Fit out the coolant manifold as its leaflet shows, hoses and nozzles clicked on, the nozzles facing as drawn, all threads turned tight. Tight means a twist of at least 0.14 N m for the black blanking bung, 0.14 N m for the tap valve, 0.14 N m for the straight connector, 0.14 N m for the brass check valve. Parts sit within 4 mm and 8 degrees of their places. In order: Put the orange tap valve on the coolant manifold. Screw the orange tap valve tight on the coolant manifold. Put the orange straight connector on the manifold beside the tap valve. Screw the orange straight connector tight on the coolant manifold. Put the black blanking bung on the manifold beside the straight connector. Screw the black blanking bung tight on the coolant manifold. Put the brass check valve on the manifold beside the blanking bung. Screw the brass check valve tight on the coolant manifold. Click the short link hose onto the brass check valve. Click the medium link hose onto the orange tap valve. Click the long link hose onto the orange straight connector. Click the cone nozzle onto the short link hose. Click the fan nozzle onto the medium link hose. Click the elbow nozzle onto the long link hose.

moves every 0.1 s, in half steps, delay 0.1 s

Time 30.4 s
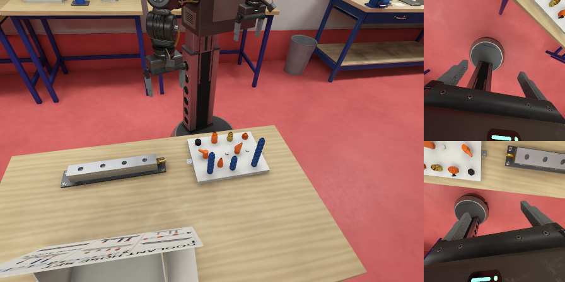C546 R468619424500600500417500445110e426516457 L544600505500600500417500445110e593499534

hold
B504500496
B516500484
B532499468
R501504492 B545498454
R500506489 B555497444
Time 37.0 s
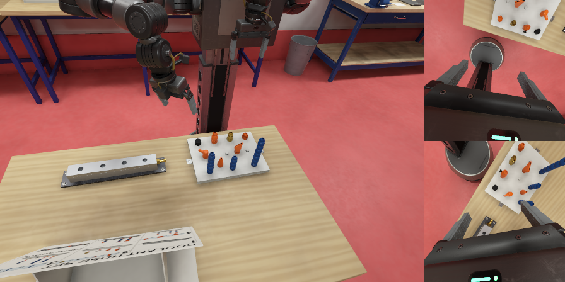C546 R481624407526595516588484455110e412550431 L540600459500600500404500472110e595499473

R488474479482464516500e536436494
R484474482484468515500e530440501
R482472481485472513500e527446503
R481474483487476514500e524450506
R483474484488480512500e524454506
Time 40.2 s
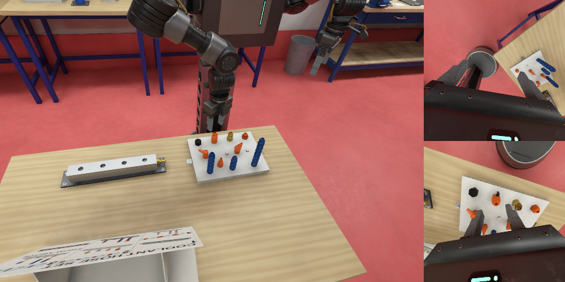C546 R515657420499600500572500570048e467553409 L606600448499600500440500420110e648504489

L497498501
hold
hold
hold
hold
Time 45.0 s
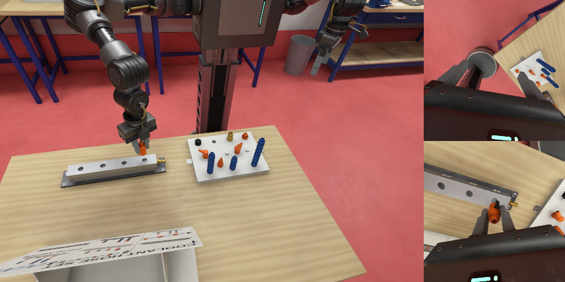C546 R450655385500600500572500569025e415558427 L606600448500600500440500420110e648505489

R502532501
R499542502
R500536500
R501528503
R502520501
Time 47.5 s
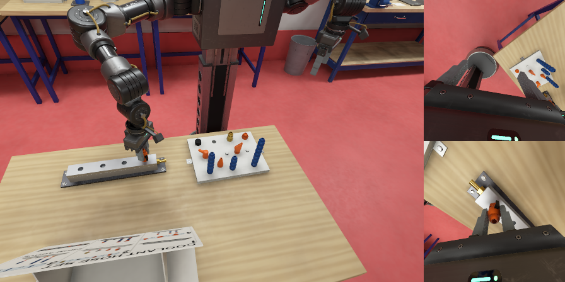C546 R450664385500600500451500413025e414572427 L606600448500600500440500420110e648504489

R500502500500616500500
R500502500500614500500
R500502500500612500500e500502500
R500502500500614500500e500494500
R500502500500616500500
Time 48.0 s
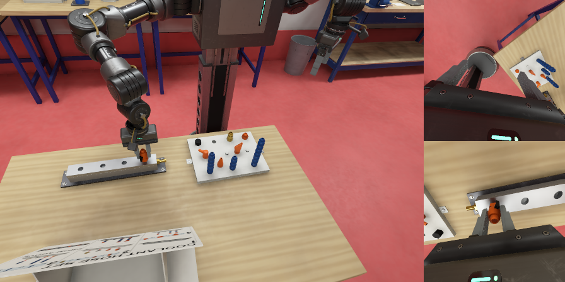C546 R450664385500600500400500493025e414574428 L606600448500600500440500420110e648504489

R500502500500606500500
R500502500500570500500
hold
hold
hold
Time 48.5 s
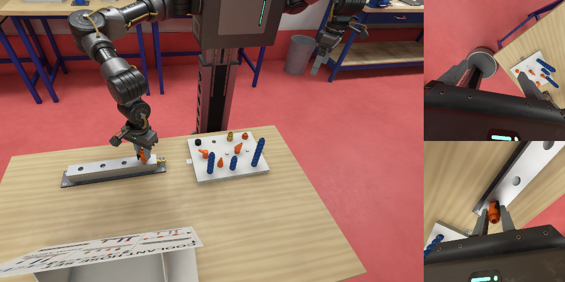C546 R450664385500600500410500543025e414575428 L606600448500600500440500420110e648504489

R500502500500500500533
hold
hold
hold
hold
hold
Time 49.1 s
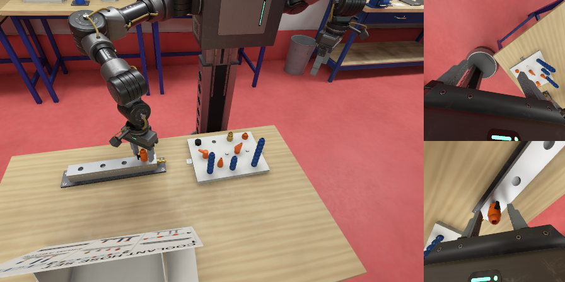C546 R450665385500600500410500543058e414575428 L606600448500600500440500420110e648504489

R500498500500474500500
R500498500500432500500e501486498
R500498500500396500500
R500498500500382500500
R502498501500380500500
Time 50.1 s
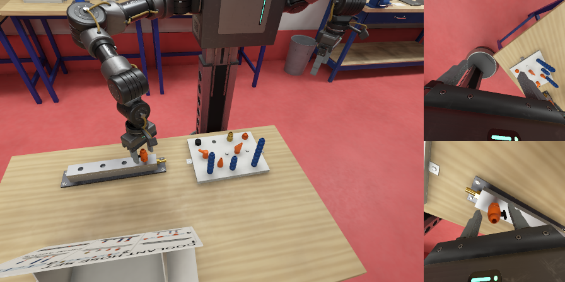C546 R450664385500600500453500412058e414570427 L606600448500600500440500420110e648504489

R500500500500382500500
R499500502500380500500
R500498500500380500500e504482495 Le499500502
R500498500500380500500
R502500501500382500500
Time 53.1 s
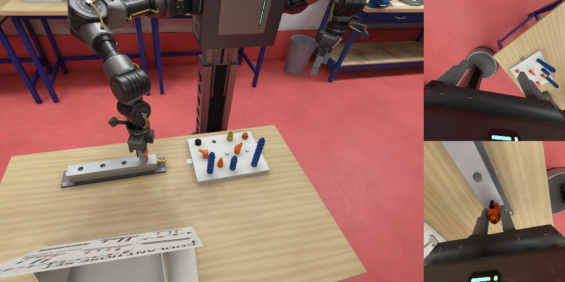C546 R450665385500600500520500598025e416565426 L606600448500600500440500420110e648504489

R500500500500618500500e497510503
R500500500500618500500
R500500500500618500500
R500500500500618500500
R500500500500620500500
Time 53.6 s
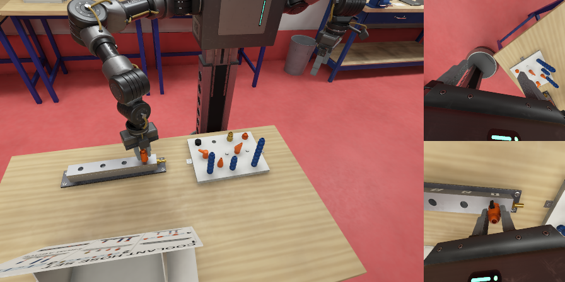C546 R450665385500600500594500533025e415569427 L606600448500600500440500420110e648504489

R500500500500618500500e497510501
R500500500500618500500
R500500500500618500500
R500500500500618500500
R500500500500618500500e500510500
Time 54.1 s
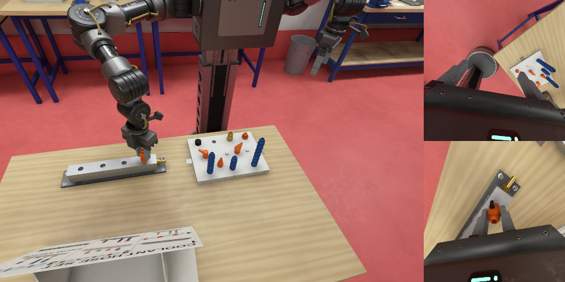C546 R450665385500600500578500437025e414572427 L606600448500600500440500420110e647505490

R500500500500620500500
R500500500500618500500
R500500500500618500500
R500500500500620500500e500506500
R500500500500620500500e500494500
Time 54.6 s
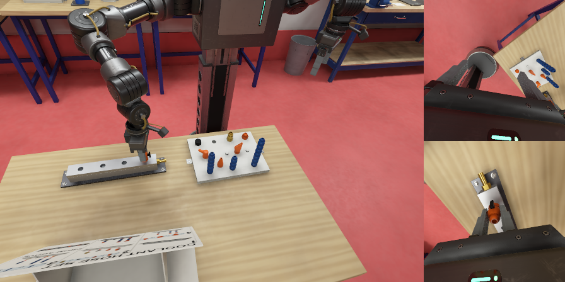C546 R450665385500600500485500401025e414574428 L606600448500600500440500420110e647504489

R500500500500618500500
R500500500500618500500
R500500500500618500500e500500500
R500500500500618500500e504490495
R500500500500618500500
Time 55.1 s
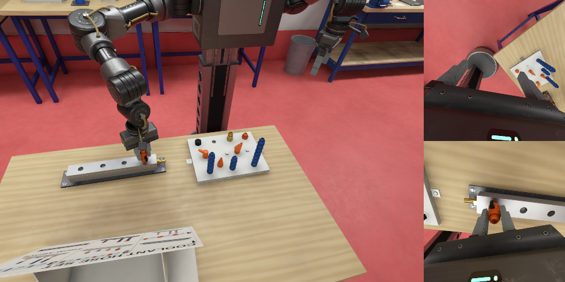C546 R450665385500600500408500461025e414574428 L606600448500600500440500420110e648504489

R500500500500620500500
R500500500500618500500
R500500500500594500500
R500500500500552500500
hold
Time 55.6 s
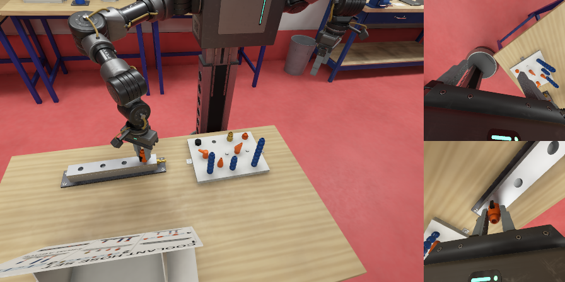C546 R450665385500600500409500542025e414576428 L606600448500600500440500420110e648504489

hold
hold
R500500500500498500533
hold
hold
hold
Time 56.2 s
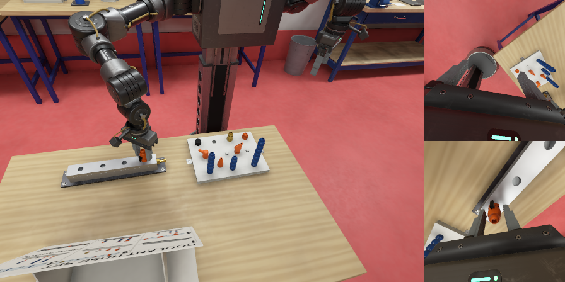C546 R450665385500600500409500542052e413576428 L606600448500600500440500420110e648504489

hold
hold
R500498500500476500500e502492496
R500498500500432500500
R500498500500396500500
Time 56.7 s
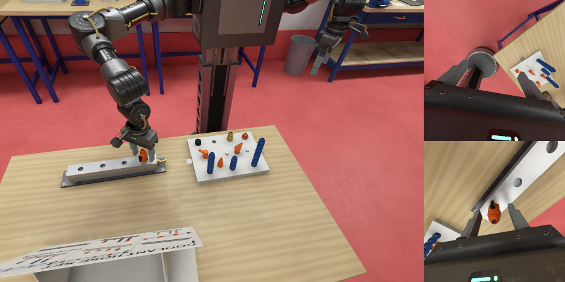C546 R450665385500600500403500524058e414575428 L606600448500600500440500420110e648504489

R499500502500384500500
R500500500500382500500e501486498
R499500502500384500500
R502498501500382500500
R502498501500380500500e503486497
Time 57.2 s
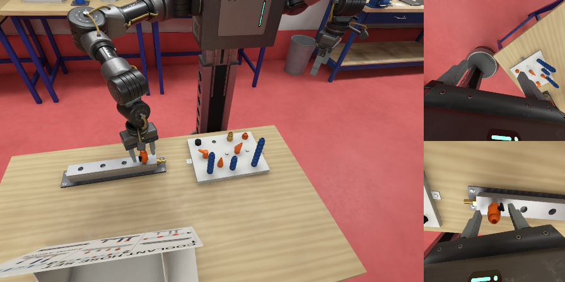C546 R450665385500600500429500430058e414573428 L606600448500600500440500420110e647505490

R500502500500382500500
R501500498500380500500
R500500500500382500500e505488494
R500498500500382500500
R500498500500382500500
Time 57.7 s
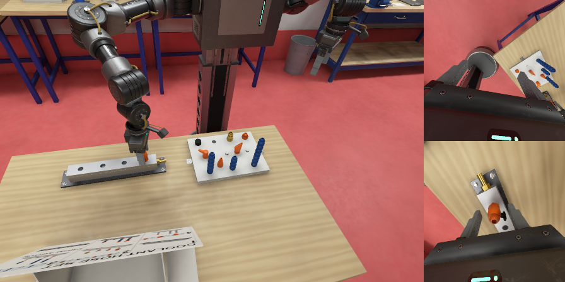C546 R450665385500600500514500401058e415570427 L606600448500600500440500420110e647504489

R500500500498382499500e502484496
R500500500498380499500
R499500502500382500500
R501500503500382500500
R500500500500382500500
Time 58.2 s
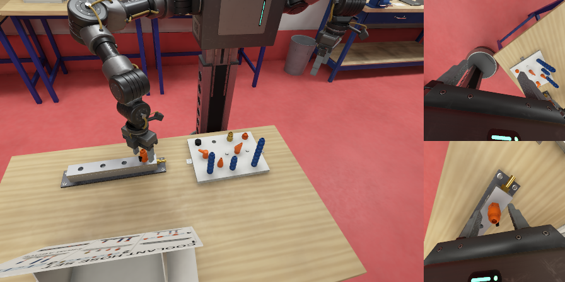C546 R450665385500600500592500460058e416566426 L606600448500600500440500420110e647504489

R500498500500380500500e509482495
R500498500500380500500
R502500501500382500500e501494498
R500500500500380500500
R497500501500382500500
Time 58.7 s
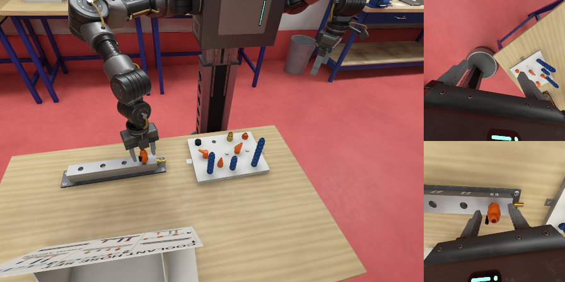C546 R450665385500600500575500566058e417564425 L606600448500600500440500420110e647504489

R500498500500380500500e500500500
R500500500500382500500
R500500500500382500500
R500500500500382500500e497500501
R500500500501380498500
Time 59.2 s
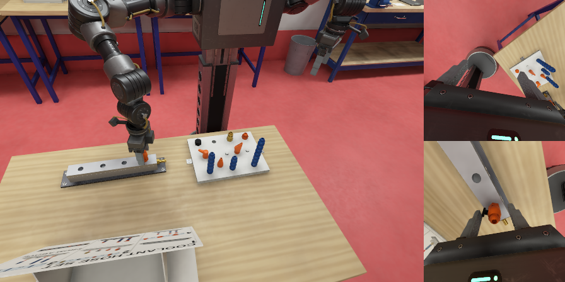C546 R450665385500600500482500598058e417563425 L606600448500600500440500420110e647504489

R500500500501406498460
R500500500500448500460
R500500500500484500460
R500498500500500500460
R500498500500502500460
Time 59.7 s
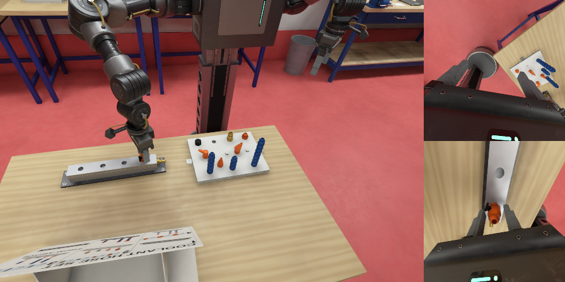C546 R450665385500600500443500582026e417563425 L606600448500600500440500420110e647504489

hold
hold
hold
R500500500500524500500
R500500500500568500500
R500500500500604500500
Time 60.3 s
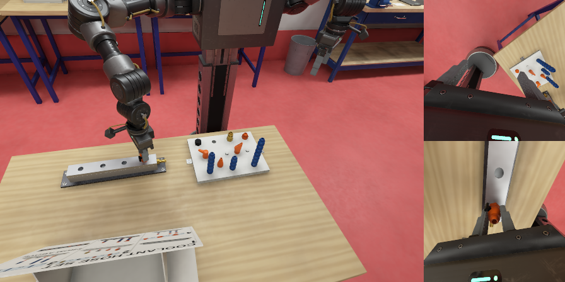C546 R450665385500600500452500588025e417564425 L606600448500600500440500420110e647504489

R500500500500618500500
R500500500500620500500
R500500500500620500500e497508503
R500500500500620500500
R500500500500620500500
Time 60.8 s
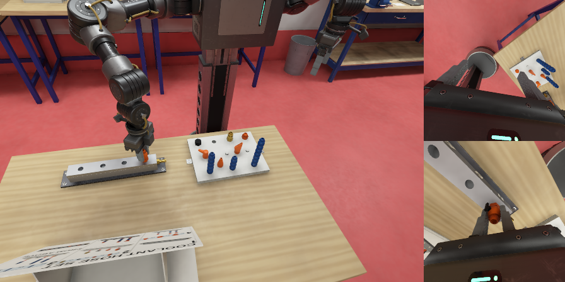C546 R450665385500600500548500588025e415567426 L606600448500600500440500420110e648504489

R500500500500620500500
R500500500500618500500
R500500500500618500500
R500500500500618500500
R500500500500620500500e501506498
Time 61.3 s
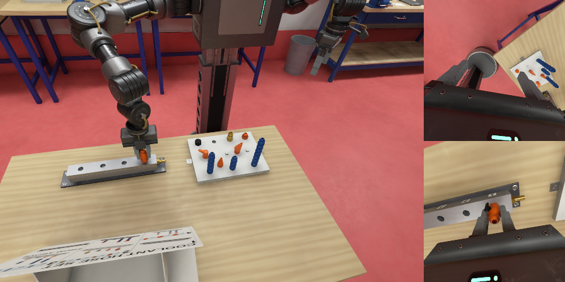C546 R450665385500600500600500504025e414571427 L606600448500600500440500420110e648504489

R500500500500618500500
R500500500500620500500
R500500500500620500500
R500500500500620500500
R500500500500618500500
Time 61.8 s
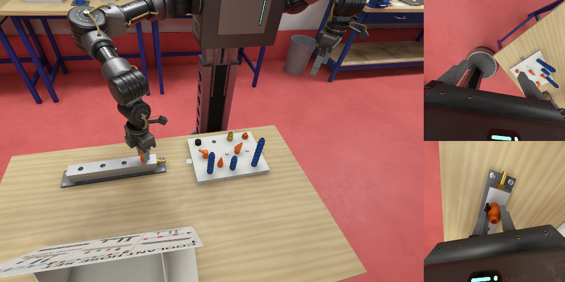C546 R450665385500600500563500422025e414573428 L606600448500600500440500420110e648504489

R500500500500618500500
R500500500500618500500e500496500
R500500500500618500500
R500500500500618500500e500496500
R500500500500620500500
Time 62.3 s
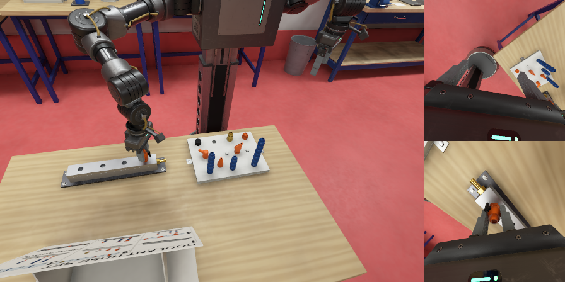C546 R450665385500600500466500406025e414574428 L606600448500600500440500420110e647504489

R500500500500618500500e500494500
R500500500500620500500
R500500500500618500500
R500500500500620500500
R500500500500618500500e499506502
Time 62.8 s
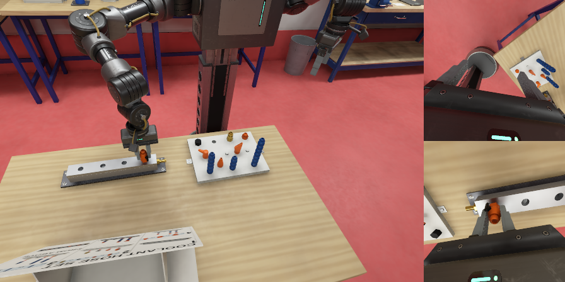C546 R450665385500600500402500481025e414575428 L606600448500600500440500420110e647504489

R500500500500596500500
R500500500500552500500
hold
hold
hold
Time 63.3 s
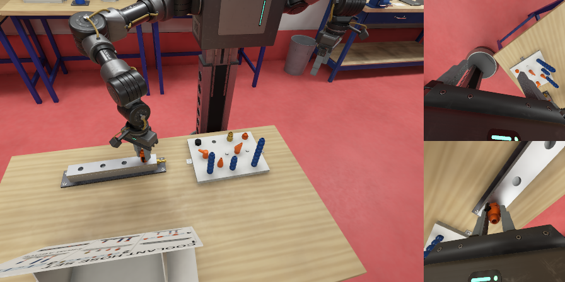C546 R450665385500600500410500543025e414576428 L606600448500600500440500420110e647504489

R500500500500500500533
hold
hold
hold
hold
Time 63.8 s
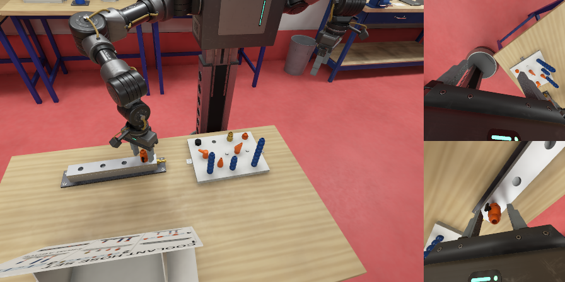C546 R450665385500600500410500543058e414576428 L606600448500600500440500420110e647504489

hold
R499498502500474500500
R499498502500432500500
R500500500500398500500
R502500501500384500500
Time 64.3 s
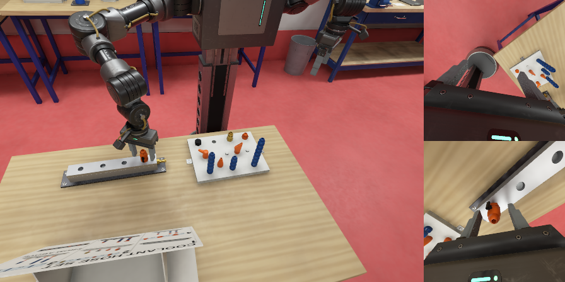C546 R450665385500600500400500504058e414576428 L606600448500600500440500420110e647504489

R502500501500384500500e504484495
R500498500500382500500
R500498500498382499500
R500500500500382500500
R500500500500382500500
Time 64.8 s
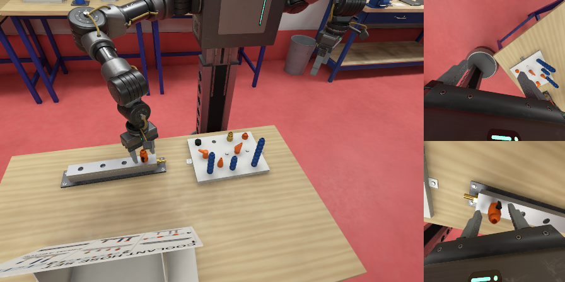C546 R450665385500600500443500418058e414573428 L606600448500600500440500420110e648504489

R500500500500382500500e505482494
R500500500500384500500
R500498500500384500500
R502500501500384500500
R500500500500384500500
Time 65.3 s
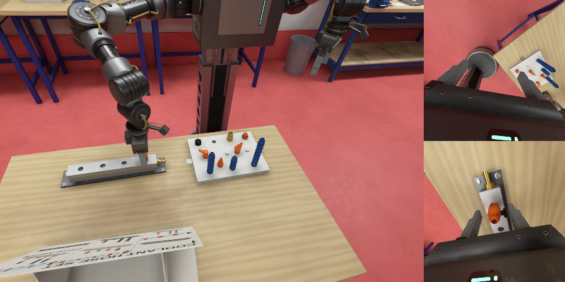C546 R450665385500600500540500408058e415570427 L606600448500600500440500420110e648504489

R500500500500382500500
R500500500500382500500e504484495
R500498500500382500500
R500498500498384499500
R499498502500406500460
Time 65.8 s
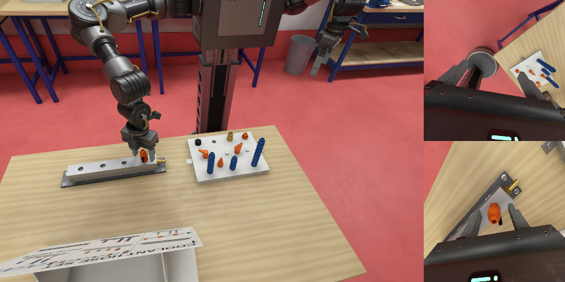C546 R450665385500600500599500486058e416566426 L606600448500600500440500420110e647505490

R499500502500450500460
R500500500500484500460
R500500500500500500460
R500500500
hold
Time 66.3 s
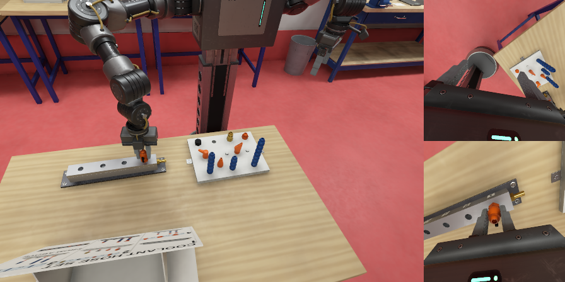C546 R450665385500600500600500508025e416566426 L606600448500600500440500420110e647505490

R500500500500522500500
R500500500500564500500e498502499
R500500500500598500500
R500500500500610500500
R500500500500612500500
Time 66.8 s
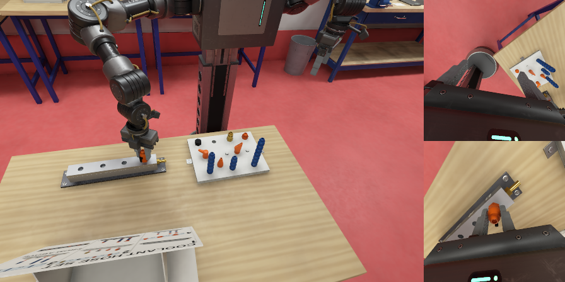C546 R450665385500600500588500453025e416568426 L606600448500600500440500420110e647504489

R500500500500610500500
R500500500500612500500e497510501
R500500500500612500500
R500500500500612500500
R500500500500612500500
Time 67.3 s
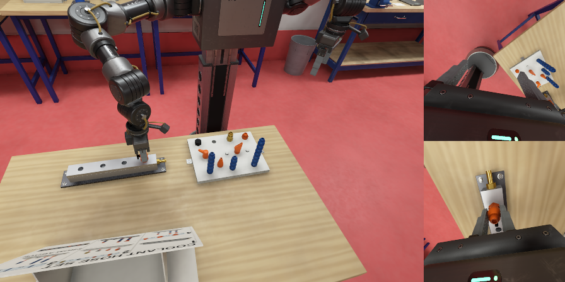C546 R450665385500600500521500402025e415570427 L606600448500600500440500420110e647505490

R500500500500612500500e499508502
R500500500500612500500
R500500500500612500500
R500500500500612500500
R499500502500612500500
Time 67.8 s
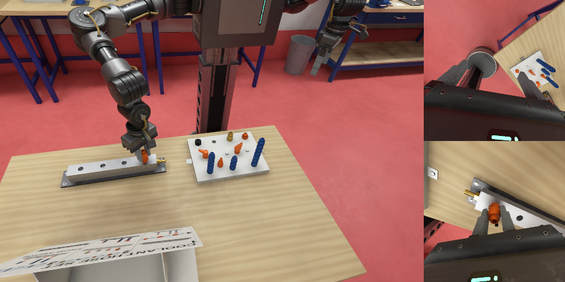C546 R450665385500600500425500434025e414574428 L606600448500600500440500420110e648504489

R499500502500612500500e497508503
R499500502500588500500
R499500502500548500500
R500500500500518500500
hold
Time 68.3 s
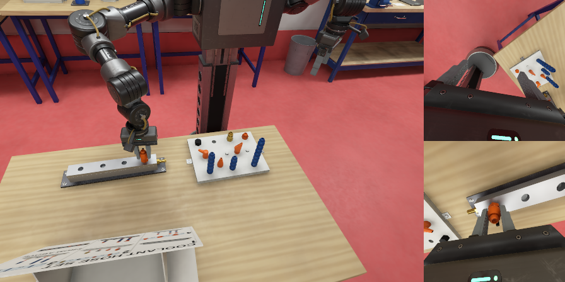C546 R450665385500600500401500487025e414575428 L606600448500600500440500420110e648504489

hold
R500500500500502500523
hold
hold
hold
hold
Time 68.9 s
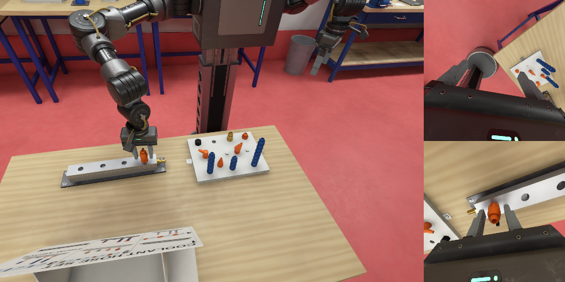C546 R450665385500600500401500487048e414575428 L606600448500600500440500420110e647504489

hold
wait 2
R500478500e498480499
R502452501e497460497
R505422502500496500500e496434500
R512408508500488500494e502420501
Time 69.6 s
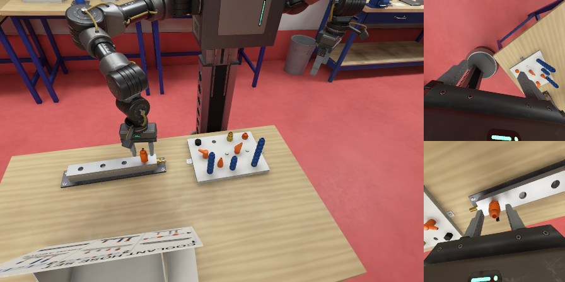C546 R450658385500600500401500487048e413568428 L606600448500600500440500420110e647504489

R535416516500468500500e511414496
R558444526500446500500e525428489
R580474536502424501500e539456478
R594498540502412501500e549478469
R602514546502404501500e560490464
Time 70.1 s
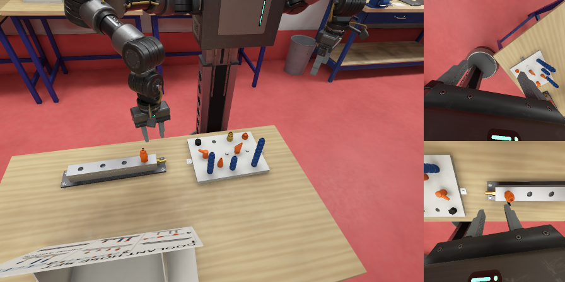C546 R465645392500600500419500441042e420554424 L606600448500600500440500420110e647504489

R604518547500402500500
R602516546500404500500
R602516546501404498500
R603518549501402498500
R604518547500402500500
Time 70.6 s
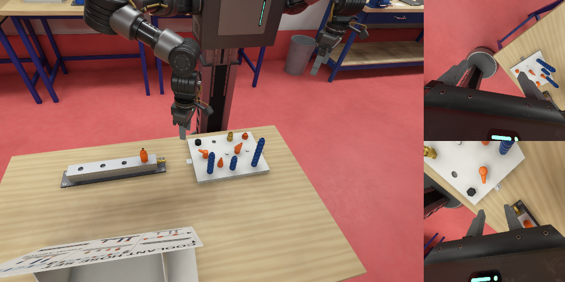C546 R491650403500600500491500400042e438554415 L606600448500600500440500420110e647504489

R604518547500402500500
R602518546500404500500
R601518548500404500500
R601518548500404500500
R604518547501404498500e611504493
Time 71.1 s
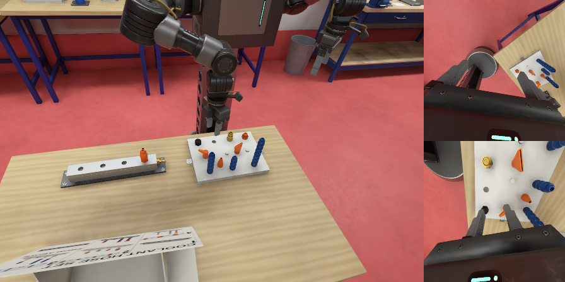C546 R517654415499600500570500428042e464556409 L606600448500600500440500420110e647504489

R602518546501404498500
R602516546500402500500
R602518546500404500500
R593520542500414500500
R576524536501426498500
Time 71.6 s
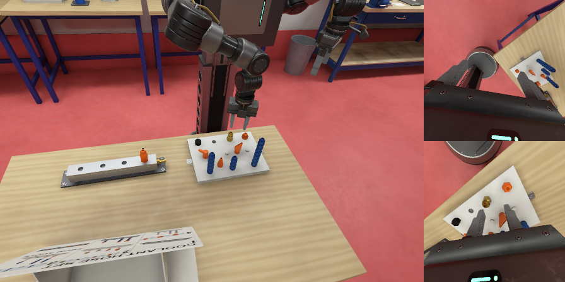C546 R540659425499600500600501495042e488558410 L606600448500600500440500420110e647504489

R547530523501452498500e555512514
R526534512501474498500e532516508
R508524501498492499500e515516505
R500510500
hold
